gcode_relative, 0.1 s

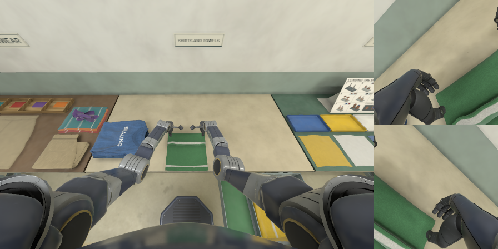R 617 -118 869, -8 -1 -100, 99 6 -8, 40, tips 15 20 124, 21 74 125, 4 74 125, -13 75 122, -27 77 109. L 614 120 870, -8 1 -100, -100 4 8, 40, tips 15 -19 124, 21 -74 125, 4 -74 125, -12 -75 122, -28 -76 109. Base. Head 0 54. Camera 109 0 1684, 58 0 -82, 0 -100 0

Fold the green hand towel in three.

T1 G91 G1 X4.7 Y0.1 Z-2.5 A0.0 B0.0 C0.0 S40.1
T2 G91 G1 X4.7 Y0.0 Z-2.0 A-0.5 B-0.6 C0.0 S39.6
